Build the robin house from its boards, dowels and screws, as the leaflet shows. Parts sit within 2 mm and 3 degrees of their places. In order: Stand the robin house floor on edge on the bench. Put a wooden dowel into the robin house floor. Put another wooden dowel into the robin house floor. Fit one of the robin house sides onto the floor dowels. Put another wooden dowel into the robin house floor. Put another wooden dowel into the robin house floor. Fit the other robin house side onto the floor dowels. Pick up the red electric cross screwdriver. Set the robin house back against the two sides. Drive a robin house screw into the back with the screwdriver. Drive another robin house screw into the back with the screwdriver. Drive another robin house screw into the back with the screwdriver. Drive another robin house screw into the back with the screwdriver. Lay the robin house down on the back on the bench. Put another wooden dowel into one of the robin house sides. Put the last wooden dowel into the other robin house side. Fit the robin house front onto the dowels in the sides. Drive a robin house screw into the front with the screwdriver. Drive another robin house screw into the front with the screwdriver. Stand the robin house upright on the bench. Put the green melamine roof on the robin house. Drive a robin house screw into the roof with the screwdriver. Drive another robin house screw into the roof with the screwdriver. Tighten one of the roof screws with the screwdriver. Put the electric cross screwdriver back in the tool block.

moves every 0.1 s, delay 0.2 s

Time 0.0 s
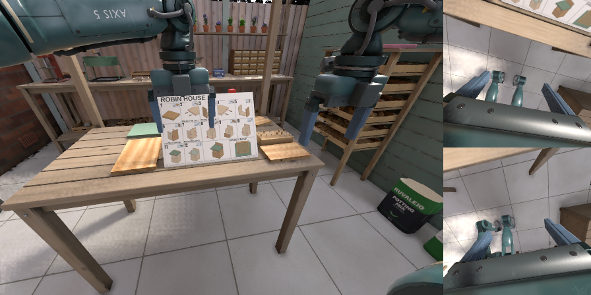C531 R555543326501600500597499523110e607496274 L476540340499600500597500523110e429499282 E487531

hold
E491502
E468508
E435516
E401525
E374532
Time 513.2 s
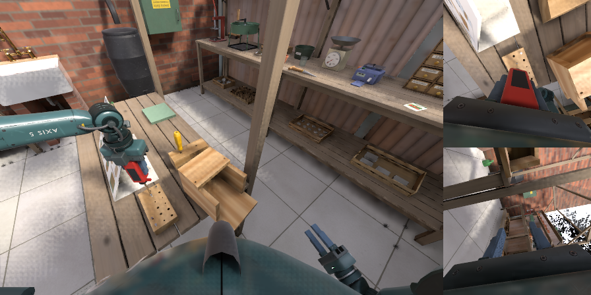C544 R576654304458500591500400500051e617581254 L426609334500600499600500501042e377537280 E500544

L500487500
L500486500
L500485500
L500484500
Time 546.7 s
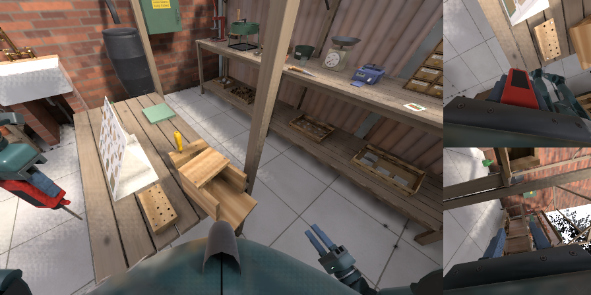C544 R576654304458500591500400500051e617581254 L397579297501600500600499500042e363541232 E500544

hold
B499500501
B490499509
B476498522
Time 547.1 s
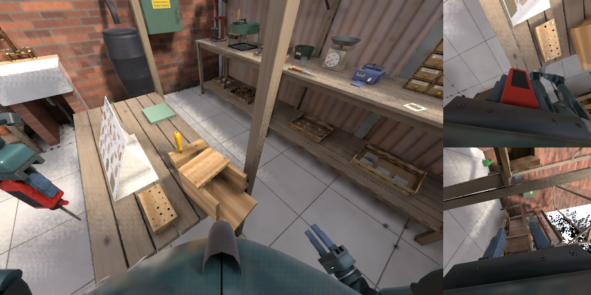C544 R576654304458500591500400500051e617581254 L397579297500600500600500500042e363541231 E500544

L500498497500499500500 B464497533
B462498535
B472499526
L501500503 B487500514
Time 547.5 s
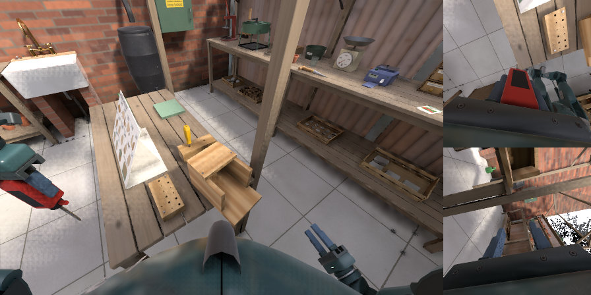C544 R576654304458500591500400500051e617581255 L397579297500600500600500501042e363541235 E500544

B498503514
B499509528
B496515546
B493519559
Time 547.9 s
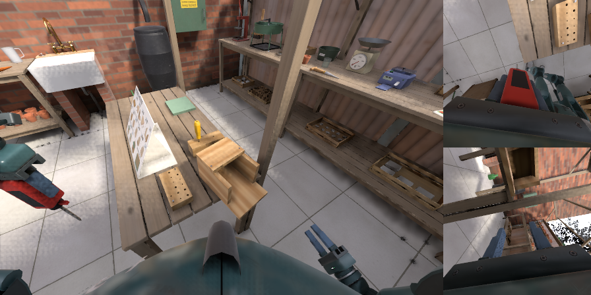C544 R576654304458500591500400500051e617581252 L397579297500600500600500501042e362541232 E500544

B492520563
B492520562
B493517553
B495512537
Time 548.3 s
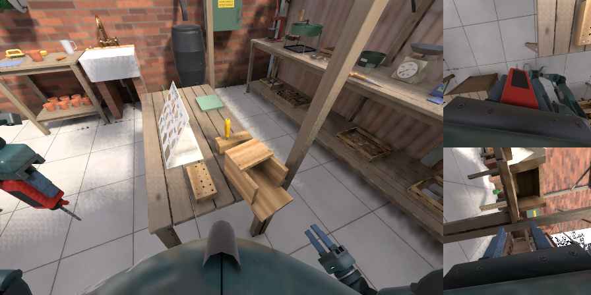C544 R576654304458500591500400500051e619581252 L397579297501600500600499501042e364541235 E500544

B497505518
hold
hold
hold
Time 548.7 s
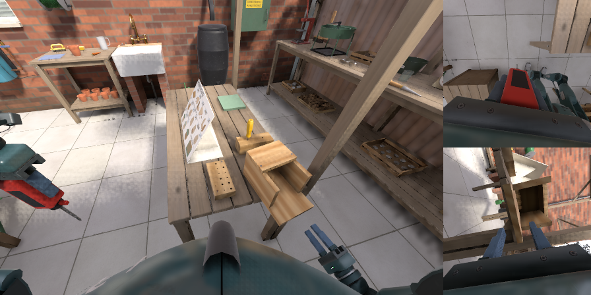C544 R576654304458500591500400500051e617581254 L397580297501600500600499501042e363541231 E500544

hold
hold
hold
R498500503500500500490
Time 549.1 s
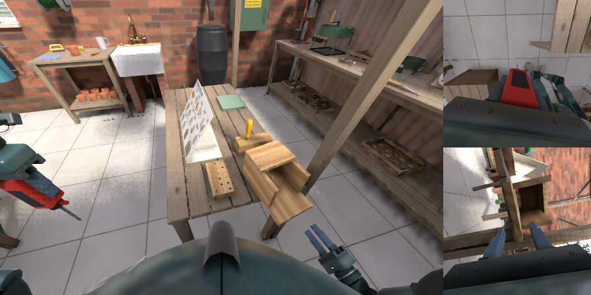C544 R576654304458500591500400500051e617581254 L397579297500600500600500501042e363541231 E500544

R496500508
R492501515
R488502521
R485501526
R484501528500499500500
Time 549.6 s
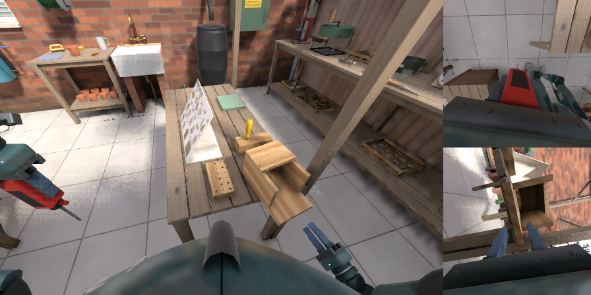C544 R574654307458500591500400500041e616581255 L397579297500600500600500501042e363541231 E500544

R485502527
R486502525500500500490
R489501520
R492500516
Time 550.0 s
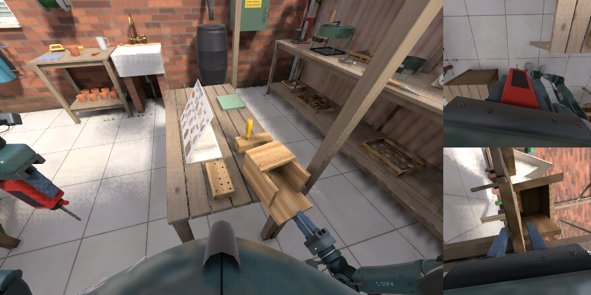C544 R568655318457500590500400499041e613583260 L397579297500600500600500501042e363541231 E500544

R495500510
R497500505
hold
hold
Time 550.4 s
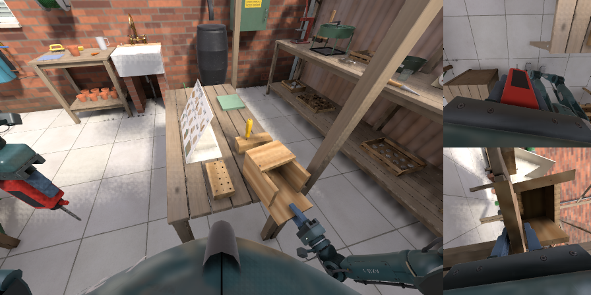C544 R564655325457500590500400499031e611585263 L397579297500600500600500501042e363541231 E500544

R500500500500500501469
hold
hold
R501500500
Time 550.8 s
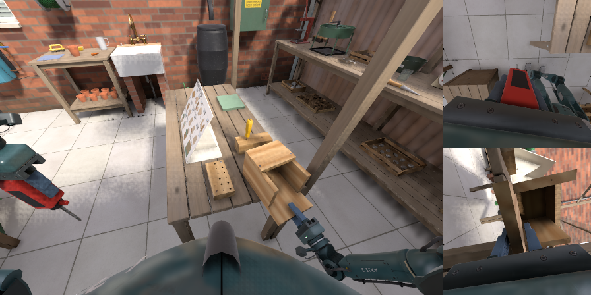C544 R563655326457500590500400500029e611585263 L397579297500600500600500501042e363541231 E500544

R501499500500500499500
hold
hold
hold
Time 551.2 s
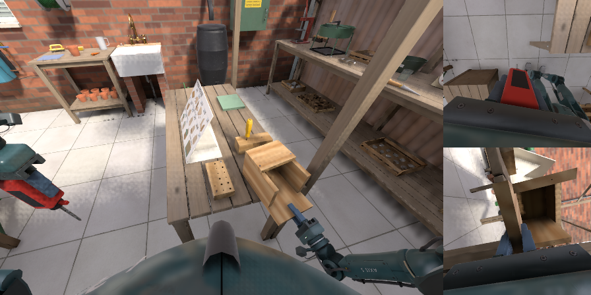C544 R563655326457500590501400500018e610585263 L397579297500600500600500501042e363541231 E500544

R502495498498500498500
R503489495496500496500
R506479490491500494500
R507470485487500492500e533453486
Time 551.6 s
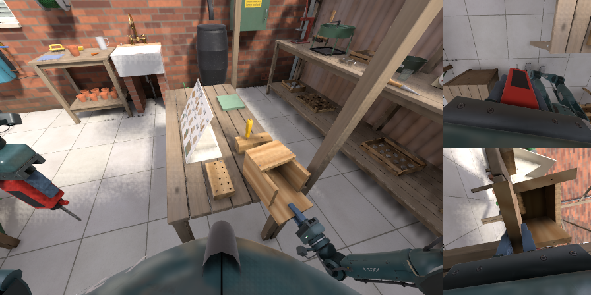C544 R564654325457502590500400502018e611584263 L397579297500600500600500501042e363541231 E500544

R508464483484500491500
R508461483482500490500
R506461487482500489500
R504462490482500489500
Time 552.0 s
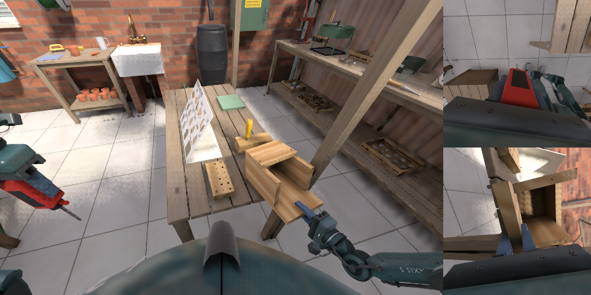C544 R566641320459525588490403523018e624566257 L397580297500600500600500501042e363541231 E500544

R501468494485499491500
R499476497488498493500
R497481500491498495500
R496483502492498495500
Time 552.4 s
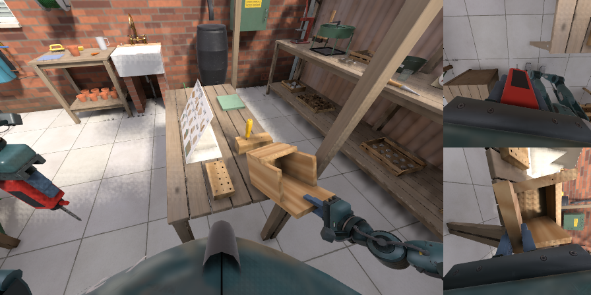C544 R568627318465551578479414547018e631547244 L397580297500600500600500501042e363541231 E500544

R496482503492499495500
R495482505492499495500
R494482508492499495500
R493483511492498495500
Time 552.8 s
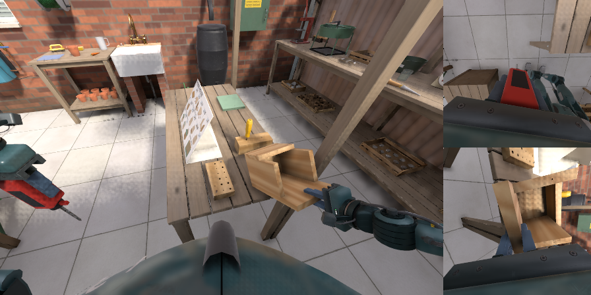C544 R567620320468564570474423558018e632543240 L397580297500600500600500501042e363541231 E500544

R493481511492498495500
R490479515491499495500
R486474523487499493500
R483470529485500493500e487496553
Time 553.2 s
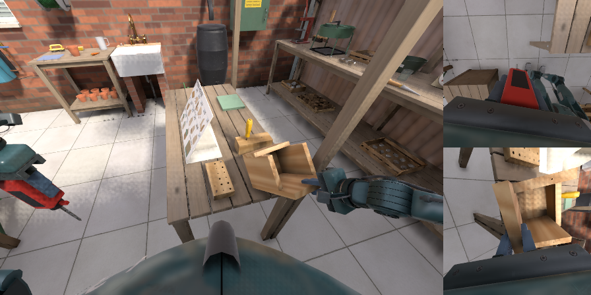C544 R564613324473576559468435569018e631543244 L397580297500600500600500501042e362541231 E500544

R481469530486502494500
R482470527489507497500
R482468521492513501500
R483472514494519504500
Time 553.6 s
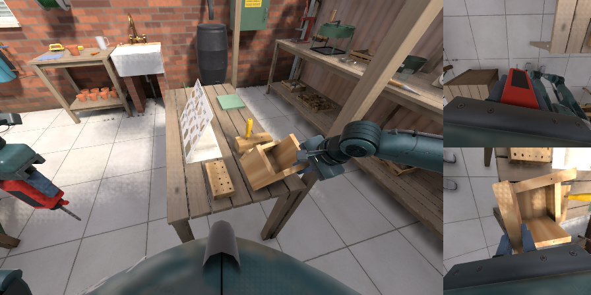C544 R558603334486593534462463585018e626541266 L397579297500600500600500501042e363541231 E500544

R484479508495524506500
R485485506495527506500
R486488505495528505500
R487490505496527503500e486495516
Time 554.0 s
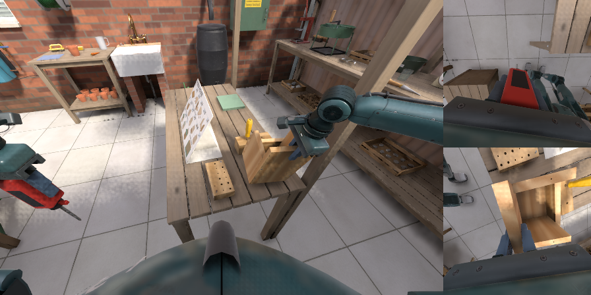C544 R551595339492597522491477597018e617538281 L397579297500600500600500501042e362541231 E500544

R488492505496527503500e487495514
R489494506496527502500e486496514
R490496507496527501500e487498513
R491497508497527500500e487499512
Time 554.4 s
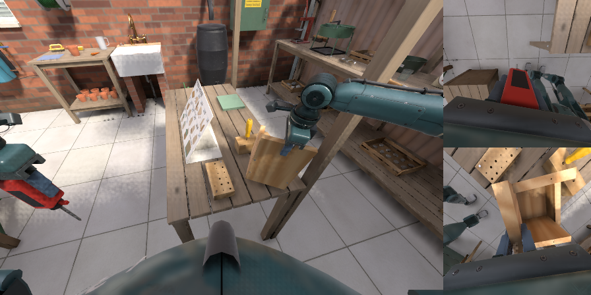C544 R546593342496599512533490594018e610537289 L397579297500600500600500501042e362541231 E500544

R491498508497528500500e487499511
R491499509497529500500e486499511
R492497510498529500500e487498510
R493496511500529499500e486498510
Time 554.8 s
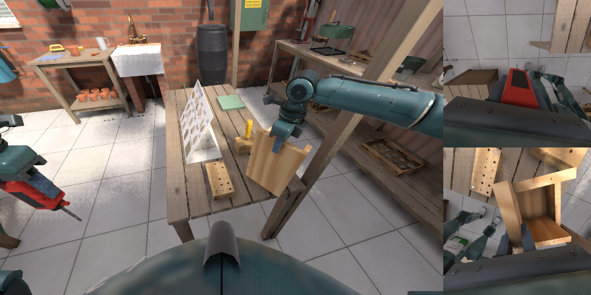C544 R542594345499600504568498573018e603537295 L397580297500600500600500501042e362541231 E500544

R494496512500529499500e487498509
R494496513500530499500e489499507
R494495514501529500500e490497506
R496496514501529499500e488497507
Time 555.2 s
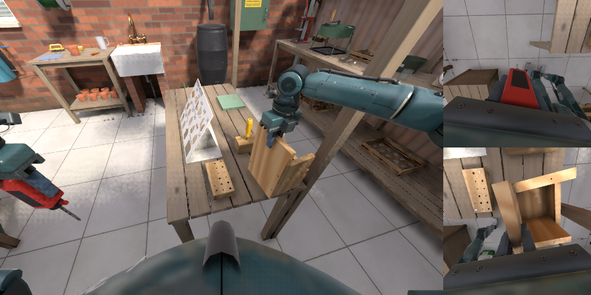C544 R539593350499600501593501537018e597537300 L397579297500600500600500501042e362541231 E500544

R497495515501529499500e488498507 Le500501500
R498494516501529499500e488499507
R498495516501528499500e486497508
R499497515500529499500e487498507
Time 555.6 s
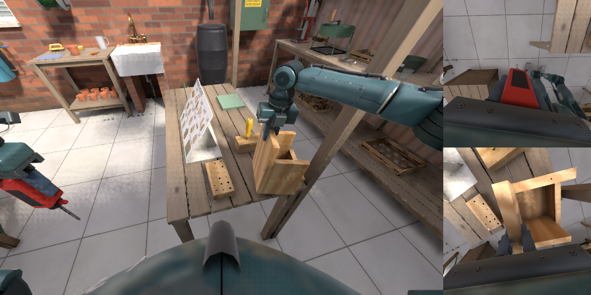C544 R537593357498600502600502493018e593537302 L397579297500600500600500501042e362541231 E500544

R499496517500528499500e486498507
R500496518500529499500e484497507 Le500500500
R502498519499529499500e483497507
R502499519499529499500e481500509
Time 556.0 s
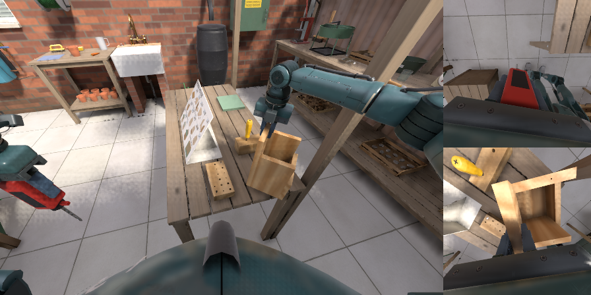C544 R536594364497600503588504453018e588538305 L397581297500600500600500501042e362541231 E500544

R503499519499529499500e479501509
R503502518498528499500e477502509
R504504517497526498500e474501508
R503503514497520498500e475500508
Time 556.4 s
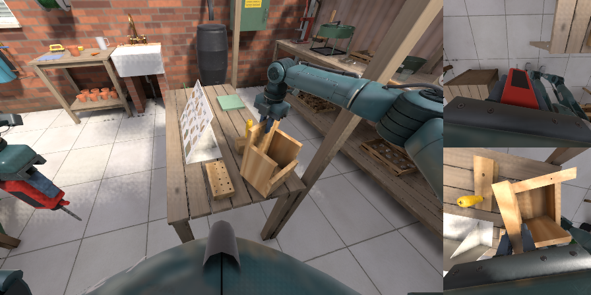C544 R537595373498600503559504420018e581538308 L397580297500600500600500501042e362540231 E500544

R503501509497514499500e481501504
R502499503498508499500e488501504
hold
hold
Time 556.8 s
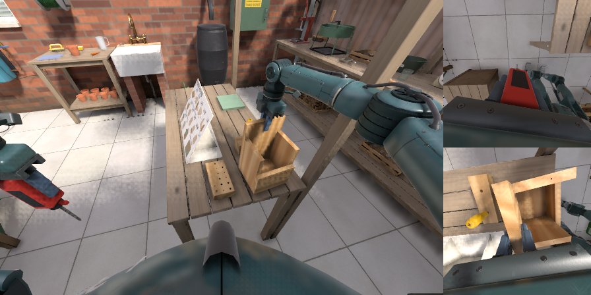C544 R538597379499600502535502406018e573539310 L397579297500600500600500501042e362541231 E500544

hold
R500497498
R500502498
R500504498
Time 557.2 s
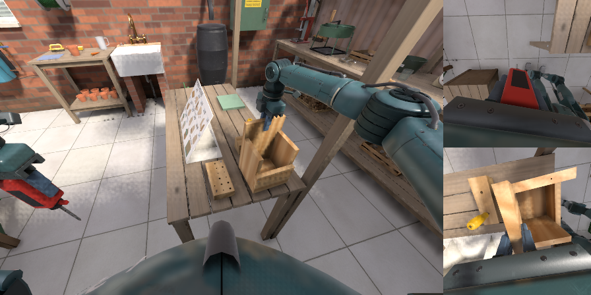C544 R538597379499600502534502406018e572539310 L397579297500600500600500501042e362541231 E500544

R501503498
R501500498
hold
hold
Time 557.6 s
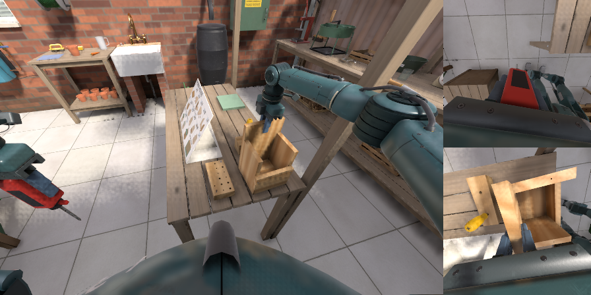C544 R538600379499600502534502406018e572541310 L397579297500600500600500501042e362541231 E500544

hold
R500498498
R500499498
hold
R500500497
hold
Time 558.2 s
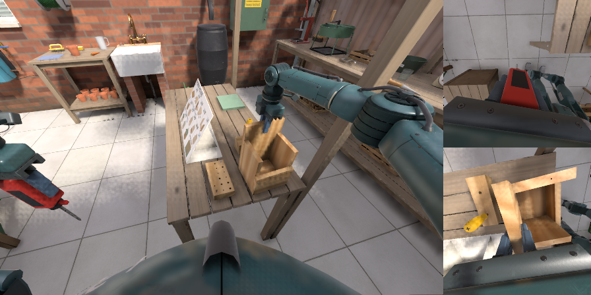C544 R538600379499600502534502406018e572541311 L397579297500600500600500501042e362541231 E500544

R501500498
hold
hold
R501498498499500499527
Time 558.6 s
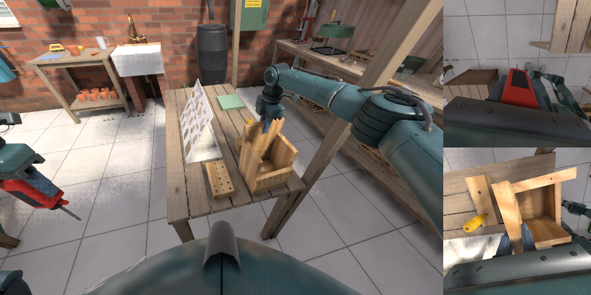C544 R538600379499600501534501406018e572541311 L397579297500600500600500501042e363541231 E500544

R500501498498500499500
R500497499
R500491499
R500480500
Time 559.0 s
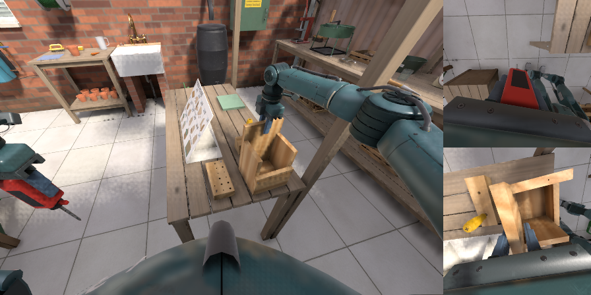C544 R538600379500600500534500406033e571541311 L397579297500600500600500501042e363541231 E500544

R500473500
R500470500
R502474497500498501540
R509484484500489502540
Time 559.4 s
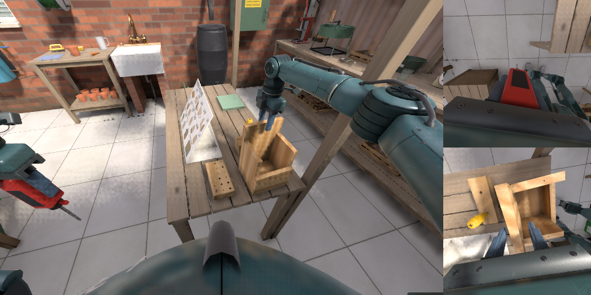C544 R538593379500600499534499406045e570538311 L397579297500600500600500501042e362541231 E500544

R517494470501479502540e550495484
R523502459502475502540
R526507454502474503540
R526512451501474503534
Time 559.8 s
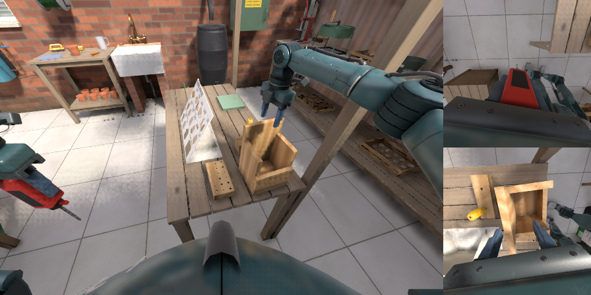C544 R542586373499600500548501412067e581534308 L397579297501600500600499501042e363541231 E500544

R527513450501475503500
R527513450502478502500e545506461
R528513449502480501500e541503458
R528514449501481500500
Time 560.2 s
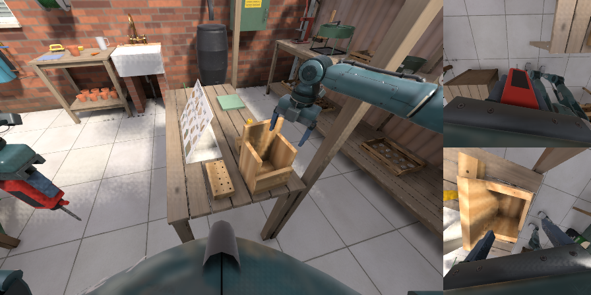C544 R553590353494600501576505436103e605538294 L397580297501600500600499501042e363541231 E500544

R528514450501482499500
R528513450500484498500
R527512451499486497500
R526512453498487496500
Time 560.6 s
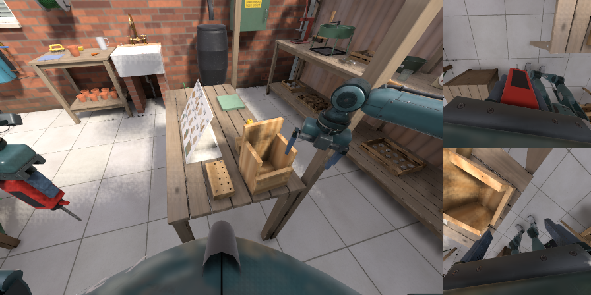C544 R564595331493600503591507460110e621539276 L397580297501600500600499501042e363541231 E500544

R525511457498488496500
R521510465497491496500
R514507476498495497500
R507503487498497499500
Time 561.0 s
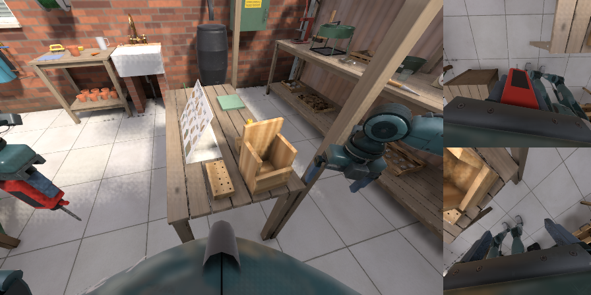C544 R575600312498600501598502478110e629540258 L397580297500600500600500501042e363541231 E500544

R503501495
R501500499
hold
hold
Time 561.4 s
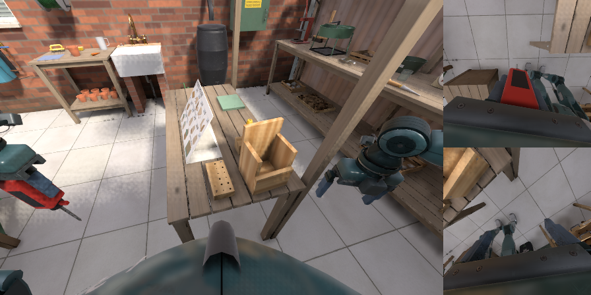C544 R579602305500600498599500484110e631540251 L397580297500600500600500501042e363541231 E500544

B500499500
B501495500
B501491501
B502486502
B503482503
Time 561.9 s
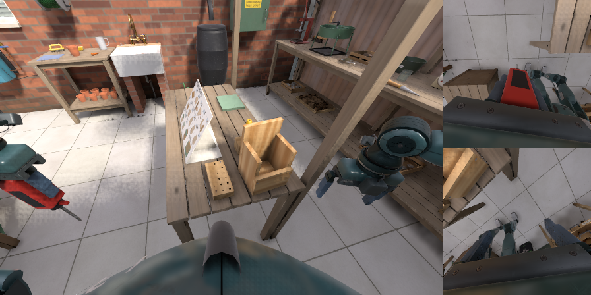C544 R579602305500600498599499483110e630540251 L397580297501600500600499501042e362541231 E500544

B503478503
B504474504
B504471505
B505468505
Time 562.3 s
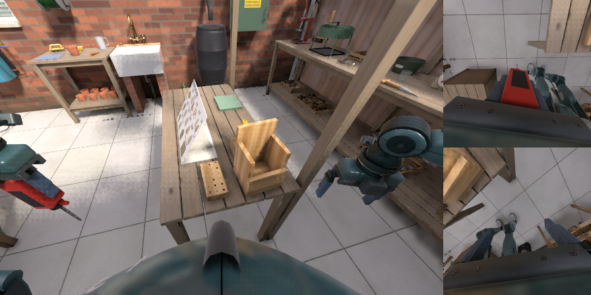C544 R579602305500600498599499483110e629540251 L397580297501600500600499501042e361541231 E500544

B505466505
B506464505
B506462506
B506461506
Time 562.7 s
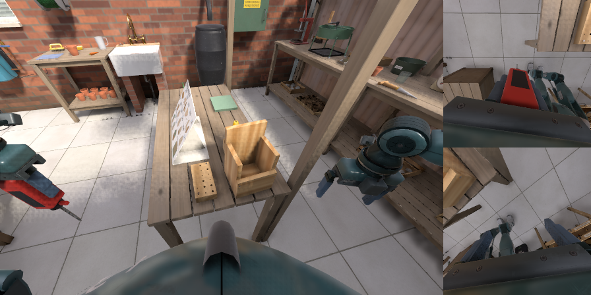C544 R579602305500600498599500483110e629540251 L397580297501600500600499501042e361541231 E500544

B505461506
B505462505
B506463505
B506464505
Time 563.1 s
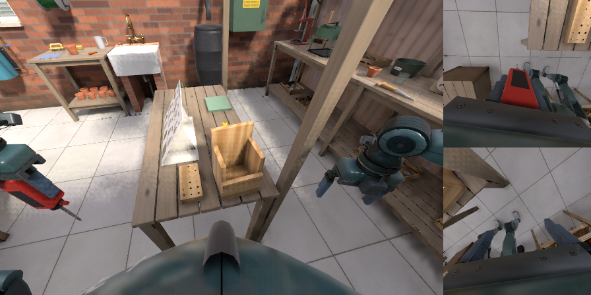C544 R579602305500600498599500483110e628540251 L397580297500600500600500501042e360541231 E500544

B505465506
B505467505
B504470504
B504473504
